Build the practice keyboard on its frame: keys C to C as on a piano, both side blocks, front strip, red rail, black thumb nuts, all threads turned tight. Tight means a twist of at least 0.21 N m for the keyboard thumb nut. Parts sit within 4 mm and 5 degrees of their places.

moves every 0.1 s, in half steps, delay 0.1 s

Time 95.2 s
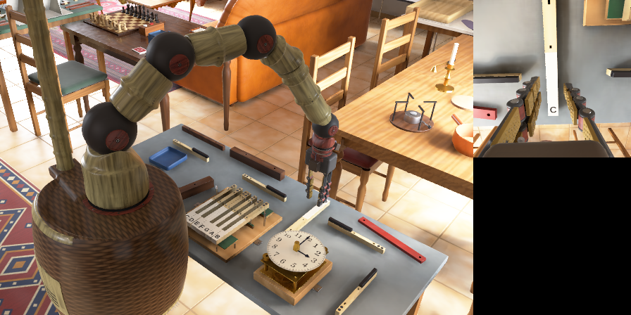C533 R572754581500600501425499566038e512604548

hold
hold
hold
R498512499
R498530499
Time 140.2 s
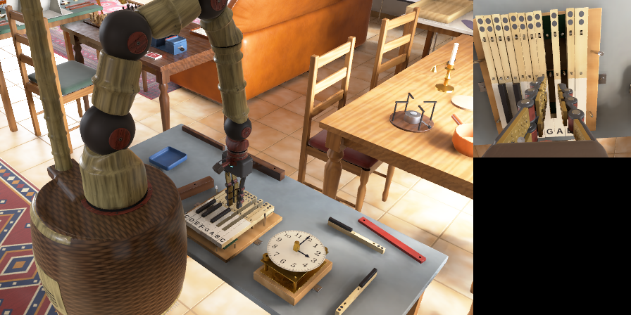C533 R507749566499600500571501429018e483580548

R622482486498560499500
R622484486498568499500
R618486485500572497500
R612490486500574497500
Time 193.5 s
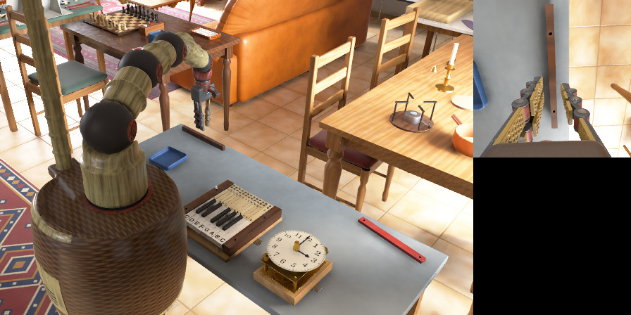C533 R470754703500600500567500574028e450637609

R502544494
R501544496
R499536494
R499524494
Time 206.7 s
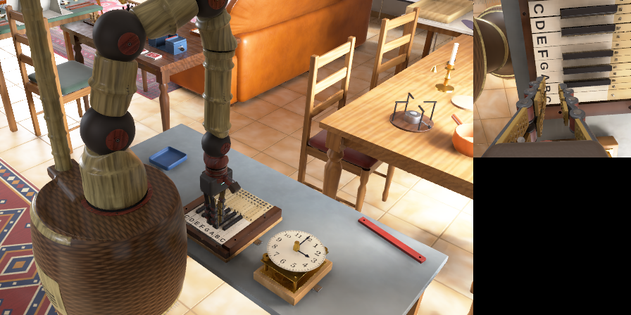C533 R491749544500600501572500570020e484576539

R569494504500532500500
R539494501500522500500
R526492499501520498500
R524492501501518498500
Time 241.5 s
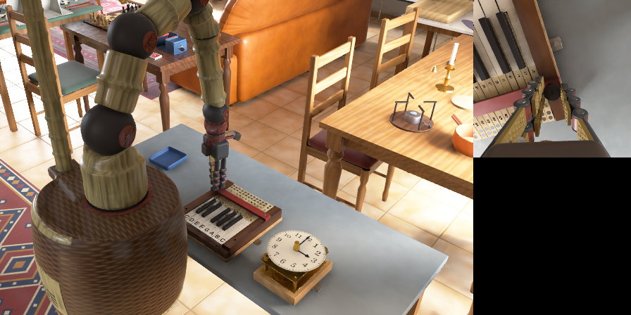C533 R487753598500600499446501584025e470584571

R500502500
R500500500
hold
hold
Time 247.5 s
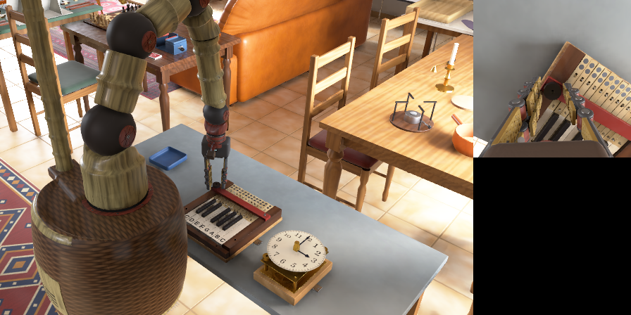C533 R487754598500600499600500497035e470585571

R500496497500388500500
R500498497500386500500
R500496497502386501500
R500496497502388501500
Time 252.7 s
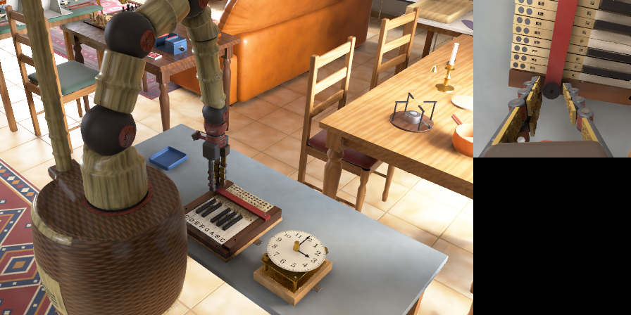C533 R487755598500600499460499409035e470586570

R500496497502386501500
R500496497502386501500
R500496497500388500500
R500498497500386500500
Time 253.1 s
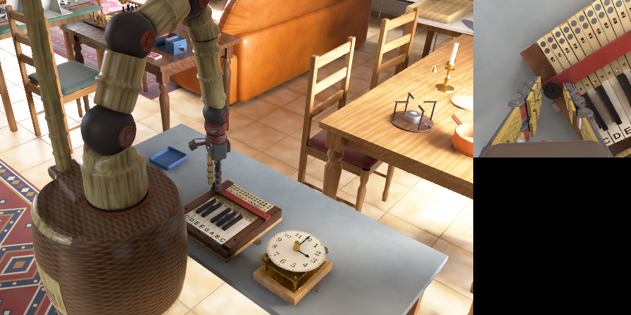C533 R487755598500600500540500408035e470586570

R501496498500386500500
R500496497500388500500
R500496497500388500500
R500498497500386500500
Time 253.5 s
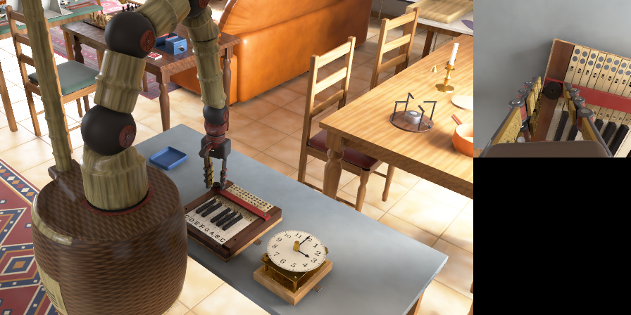C533 R487755598500600499594500467035e470586570

R500498497500386500500
R500496497500386500500
R500496497500386500500
R500496497500388500500
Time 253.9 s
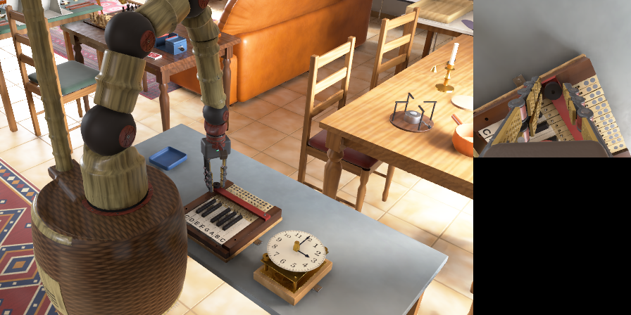C533 R487755598500600499588501547035e470586570

R500498497500388500500
R498496499500386500500
R500496497499386502500
R500496497499388502500
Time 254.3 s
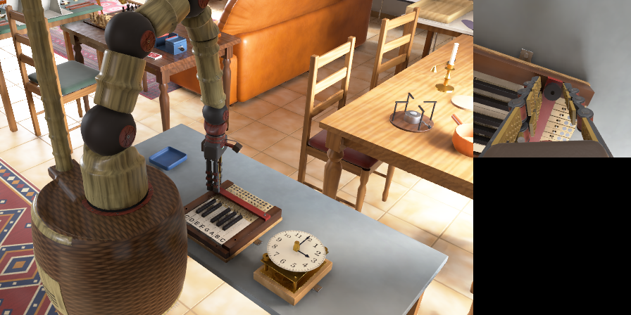C533 R487754598500600499525501597035e470586571

R500498497502388501465
R500498497502386501500
R500498497500402500500
R500496497500478500500
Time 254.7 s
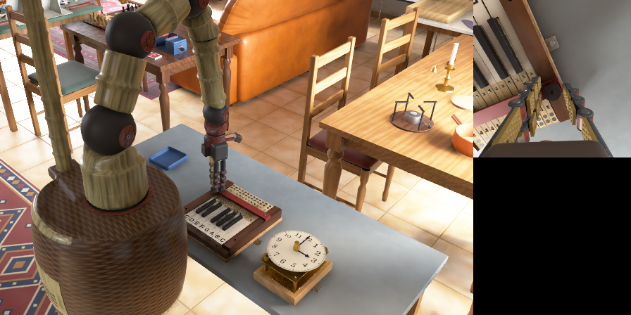C533 R487755598500600499447501585035e470586571

R500496497500560500500
R500496497500604500500
R500498497501612498500
R500498497501614498500
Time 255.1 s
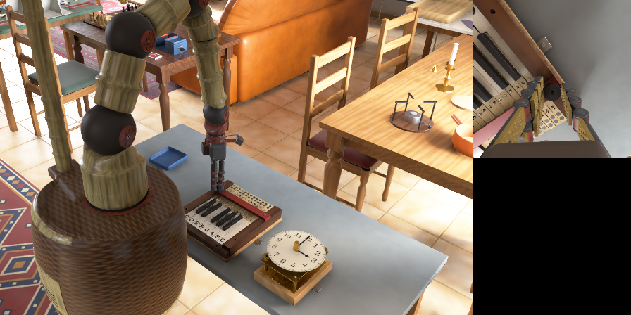C533 R487755598499600499485501599027e470586571

R500498497500614500500
R500498497500614500500
R501498496500614500500
R499498494500612500500
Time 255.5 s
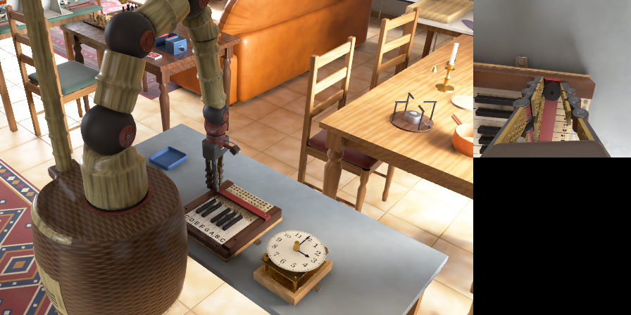C533 R487755598500600499563501578026e470586570

R499498494500612500500
R499498494500614500500
R498498493500614500500
R496498495500612500500
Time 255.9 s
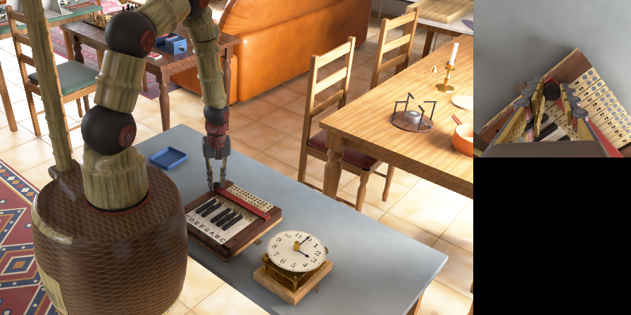C533 R487755599499600499600501507026e470586570

R496498495500612500500
R496498495500614500500
R496498495498614499500
R496498495498612499500
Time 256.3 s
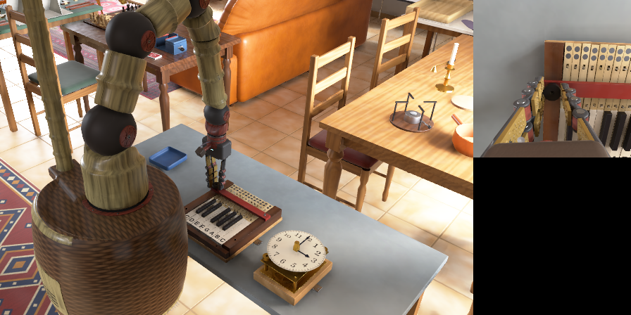C533 R487755598499600500573500431025e470586570

R495498496500612500500
R495498496500614500500
R495498496500614500500
R494498498500612500500
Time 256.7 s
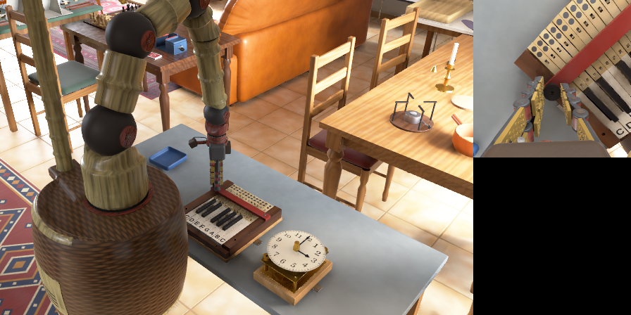C533 R488755598500600500499500400025e470586570

R494498498500612500500
R494498498500612500500
R496498499500614500500
R496498499500614500500
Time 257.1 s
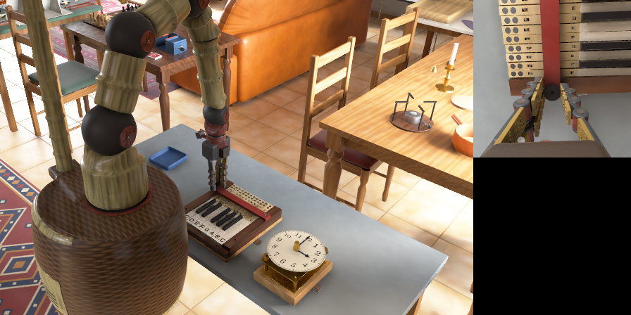C533 R487755598500600499426500432025e469586570

R496498499500612500510
R496498499500612500509
R497498500502606501500
R497498500502568501500
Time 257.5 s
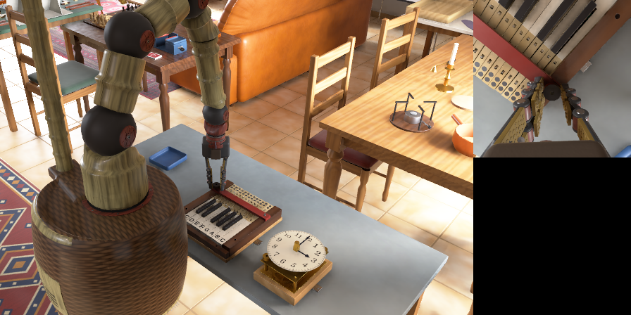C533 R487755598500600499400500507027e469586570

R500498497500526500500
hold
hold
hold
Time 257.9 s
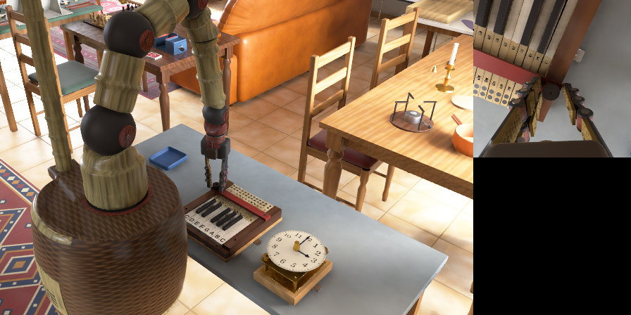C533 R487755598500600499404500528035e469586570

R500496497
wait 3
R500498497500454500500
R500498497500408500500
R500496497500388500500
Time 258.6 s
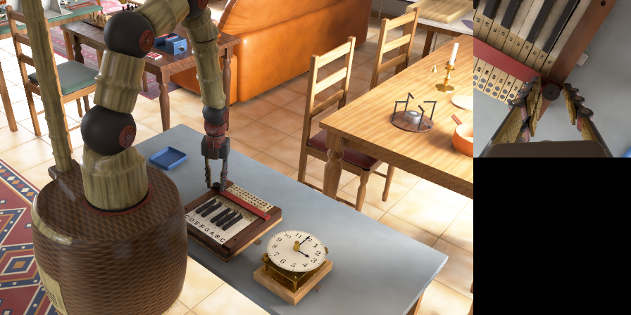C533 R487755598500600499400500506035e469586570

R500496497502388501500
R500496497502388501500
R500498497500388500500
R500498497500386500500
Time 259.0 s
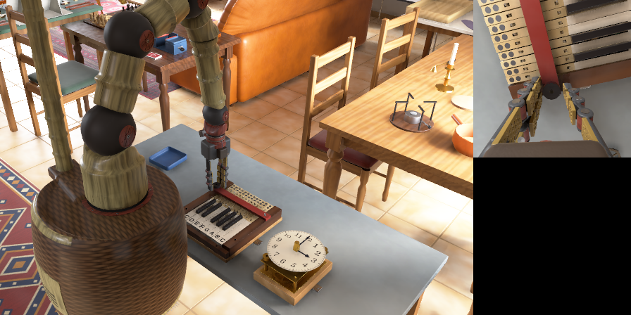C533 R487755598500600500427500431035e469586570

R500496497500386500500
R500496497500386500500
R500496497500388500500
R500498497499388502500
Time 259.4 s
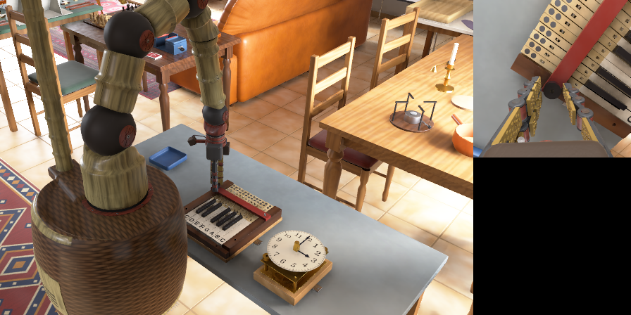C533 R487755598500600500501500400035e469586570

R500498497499386502500
R500498497500386500500
R501496498502388501500
R501496498502388501500
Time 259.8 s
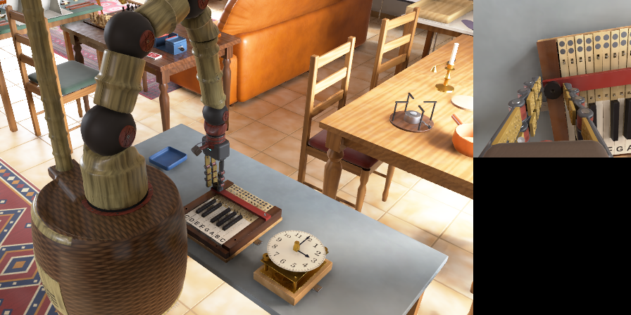C533 R487755598500600499574500433035e469586570

R501496498500386500500
R500498497500386500500
R498498496500386500500
R500496497500388500500
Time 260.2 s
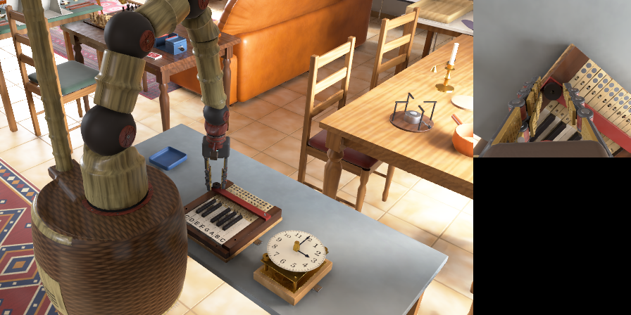C533 R487755598499600499600501509035e470586570

R500496497500388500500
R500498497502388501500
R500498497502386501500
R500496497500386500500
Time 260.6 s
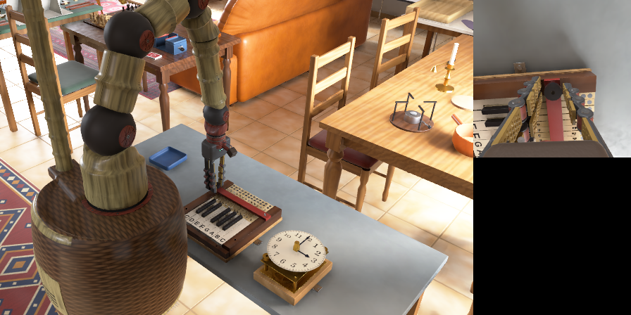C533 R487755598499600499562501579035e470586570

R500496500500386500500
R498496499500388500500
R500498497502388501465
R500498497502388501500
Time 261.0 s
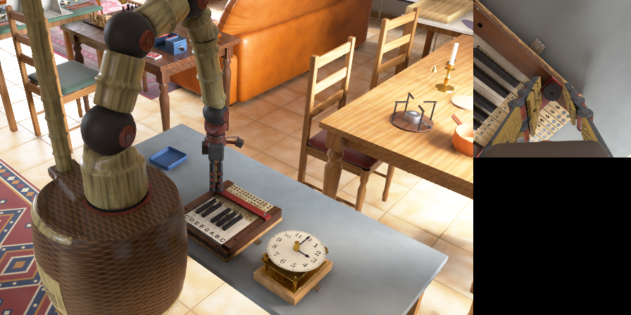C533 R487755598500600499484501599035e469586570

R500496497500402500500
R500496497500478500500
R500498497500560500500
R500498497500604500500
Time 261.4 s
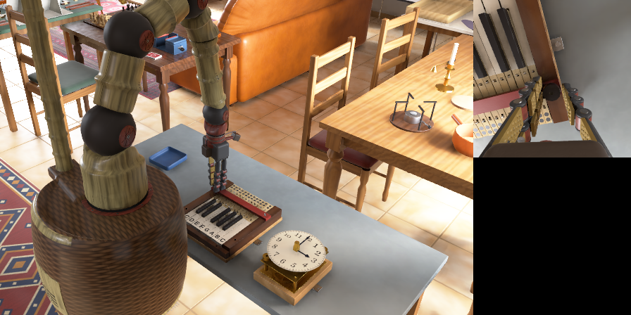C533 R487755598499600499448501585029e469586570

R500498497501614498500
R500498497501614498500
R500498497500612500500
R500498497500614500500
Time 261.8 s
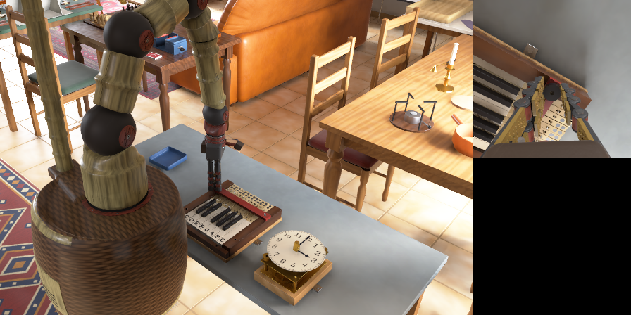C533 R487755598500600499526501597025e469586570

R500498497500614500500
R499498494500614500500
R499498494500612500500
R499498494500612500500
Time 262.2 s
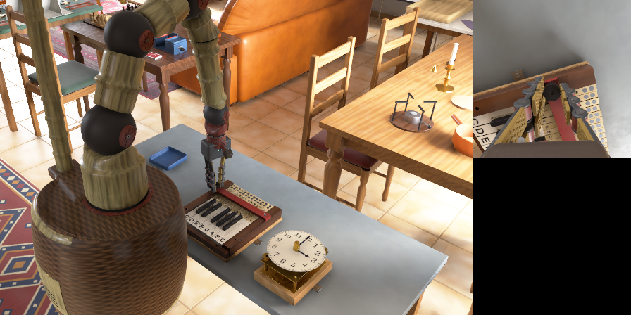C533 R487755599499600499589501546024e469586570

R498498493500614500500
R496498495500614500500
R496498495500614500500
R496498495500614500500
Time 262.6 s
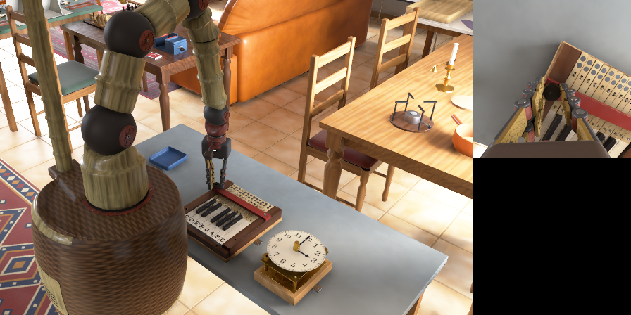C533 R487755599500600500594500467024e470586570

R496498495500612500500
R496498495500612500500
R495498496500614500500
R495498496500614500500
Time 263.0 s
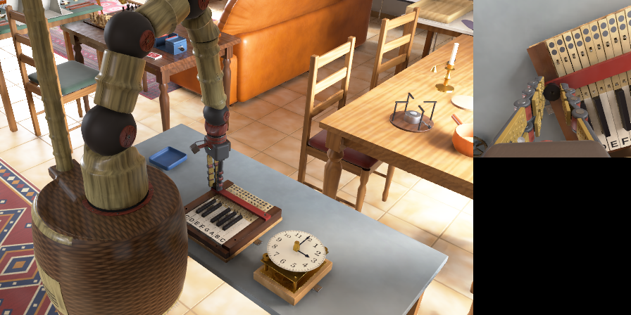C533 R487755598500600500540500408024e469586570

R495498496500614500500
R494498498500614500500
R494498498500614500500
R494498498500612500500
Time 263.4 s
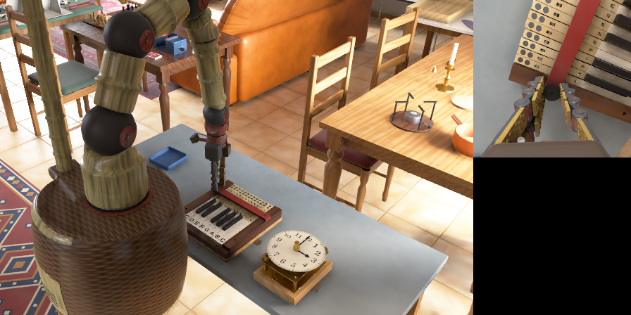C533 R487755598500600499459499409024e469586570

R496498499500612500500
R496498499500614500500
R496498499500614500510
R496498499503614500500
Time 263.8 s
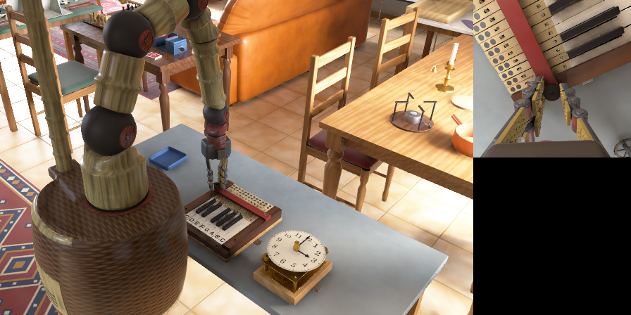C533 R487755598500600498406500467024e469587569

R497498500503606500500
R497498500500568500500
R497498500500528500500
hold
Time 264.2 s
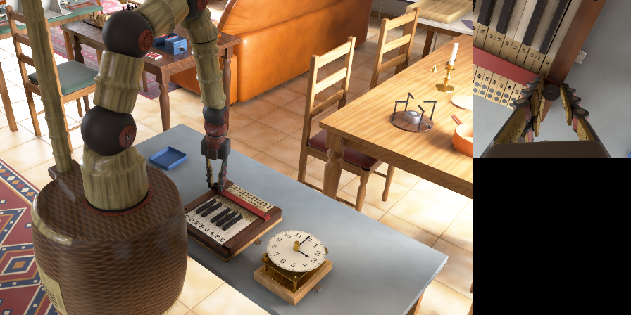C533 R487755598500600498404500527029e469587569

hold
hold
hold
hold
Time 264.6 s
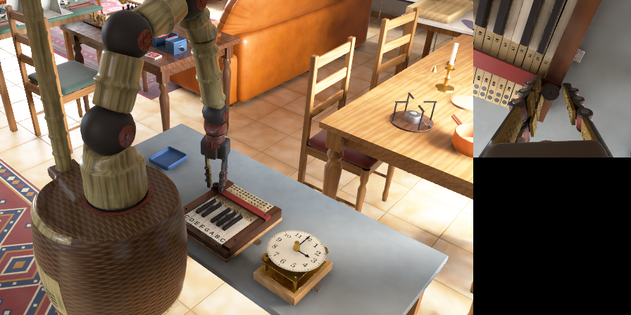C533 R487755598500600499404500528034e469587569

hold
R500498497500454500500
R501498498500408500500
R501500498502386501500
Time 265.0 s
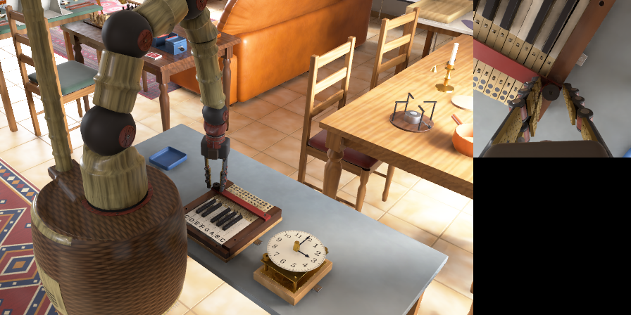C533 R487755598500600498400500507034e469587569

R500500500502386501500
R500500500502388501500
R498500499500388500500
R500498497499388502500
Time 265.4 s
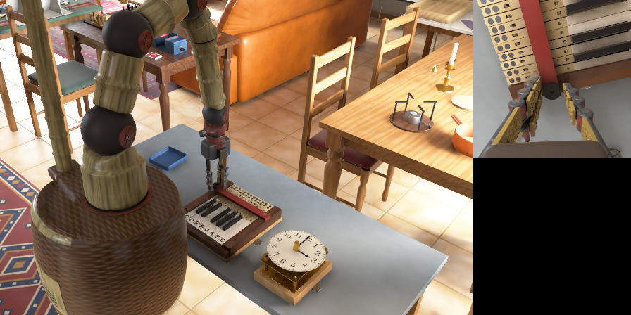C533 R487755598500600499427500432034e469587569

R500496497499386502500
R500496497502388501500
R499498494502388501500
R501498496500388500500
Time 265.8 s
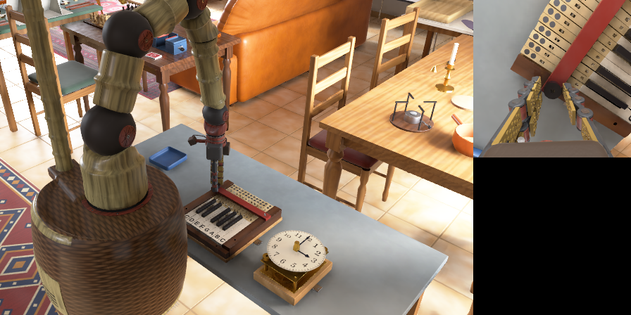C533 R487755598500600499499499400034e469587569

R501500498500386500500
R498500499499386502500
R500500497500388500500
R501500498502388501500
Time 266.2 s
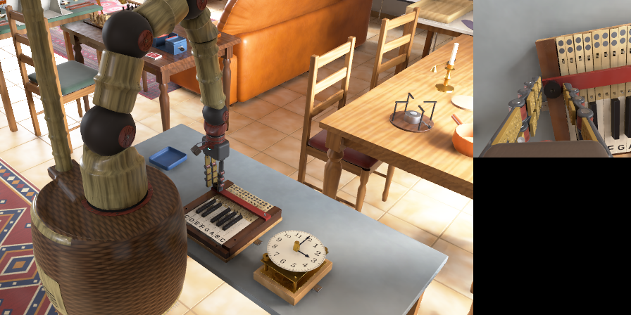C533 R487755598500600499573499431034e469587569

R501500498502388501500
R500500500502388501500
R498500499500388500500
R498500499500386500500
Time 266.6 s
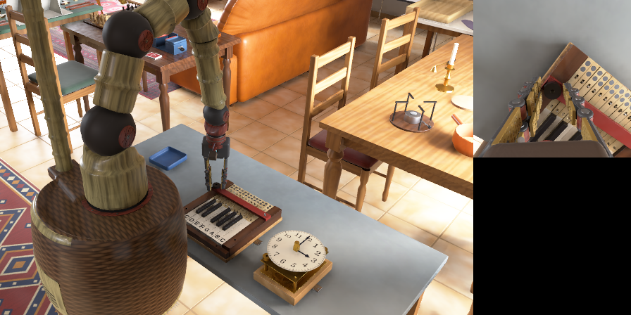C533 R487755598500600499600500505034e469587569

R498500499500386500500
R498498499500388503500
R498498499500388503500
R500496497502388501500
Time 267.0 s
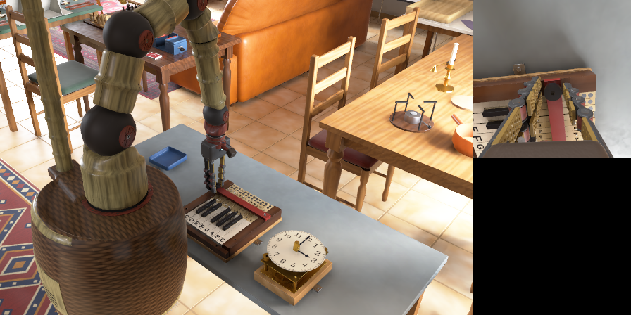C533 R487755598499600499564502576034e469587570

R501496496502388501466
R500498497500386500500
R500500497500394500500
R498500496500432500500
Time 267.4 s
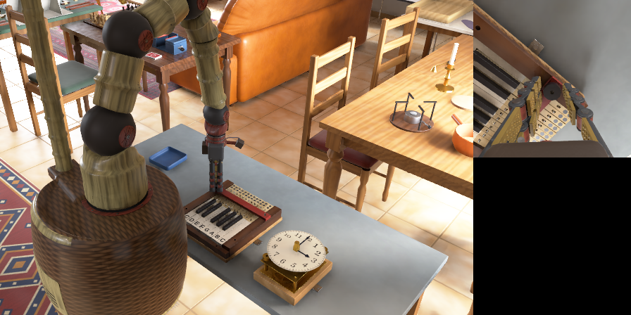C533 R487755598500600499488501599034e469587569

hold
hold
R498498496
hold
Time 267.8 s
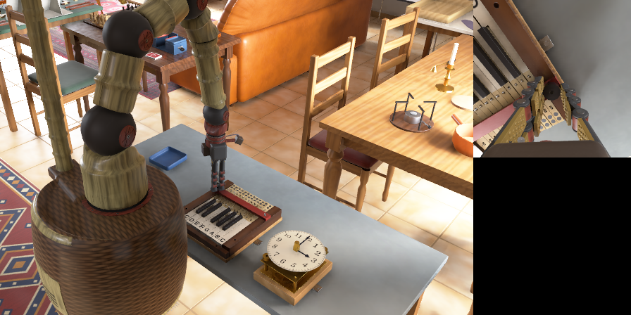C533 R487755598500600499469501595025e469587569

hold
R498498496500546500500
R498498496500590500500
R498498496500612500500
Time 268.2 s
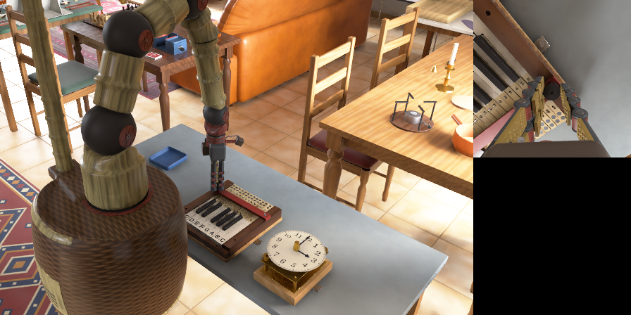C533 R487755598500600499489501599025e469587569

R498500496500610500500
R498498496500584500500
R498498496500556500500
R496498495500542500500
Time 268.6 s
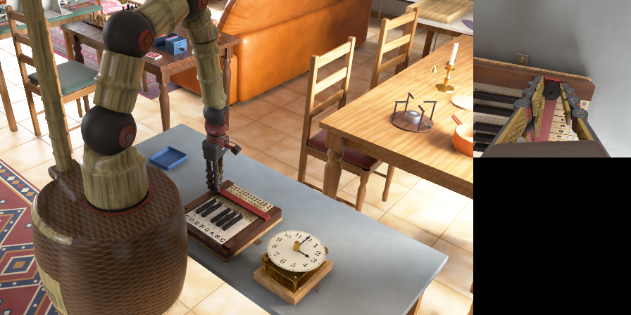C533 R487755598500600499553501585024e469587569

R496498495500540500500
R496498495500540500500
R496500495500544500500
R496500495500568500500
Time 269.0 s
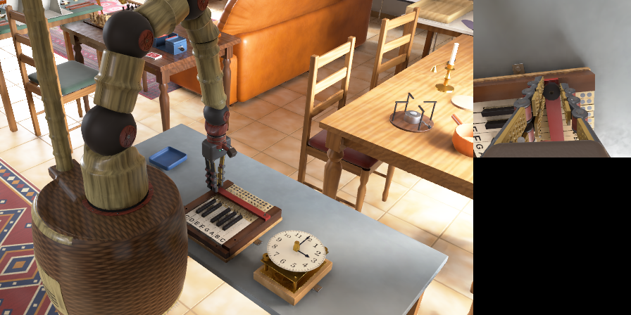C533 R487755598499600499574501567024e469587569

R496500495500596500500
R496500495500612500500
R495500496500610500500
R495500496500584500500
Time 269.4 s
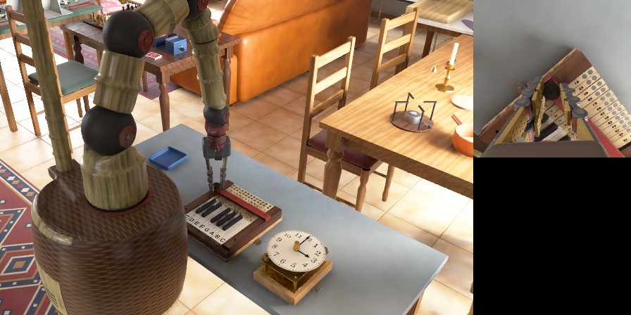C533 R487755598500600499600500506025e469587569

R495500496500556500500
R495500496500544500500
R495500496500540500500
R495500496500540500500
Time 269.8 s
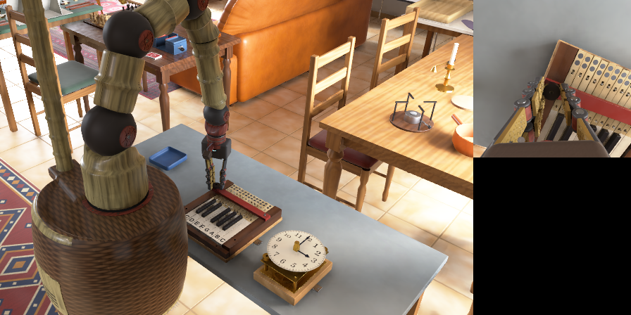C533 R487755598500600499594500466025e469587569

R495500496500540500500
R495500496500540500500
R495500496500540500500
R495500496500538500500
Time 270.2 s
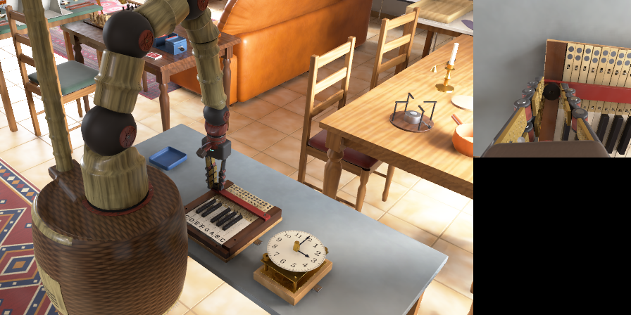C533 R487755598500600499581500442024e469587569

R495500496500538500500
R495500496500538500500
R495500496500540500500
R494500498500544500500
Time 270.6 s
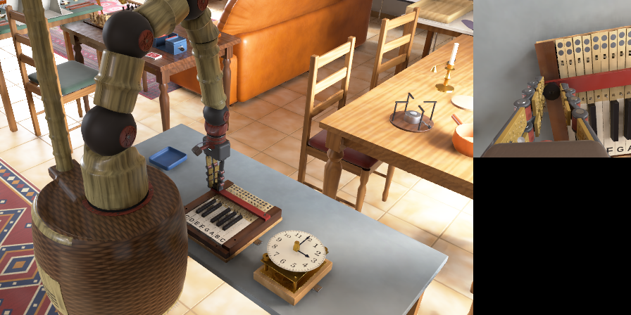C533 R487755598500600499563499422025e469587569

R496500499500548500500
R496500499500550500500
R496500499499548502500
R496500499499538502500
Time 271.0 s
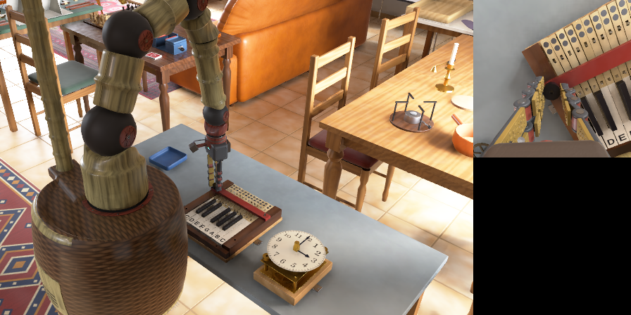C533 R487755598500600500535499406025e469587569

R496500499500526500500
R496500499500518500500
R496500499500516500500
R496500499500518500500
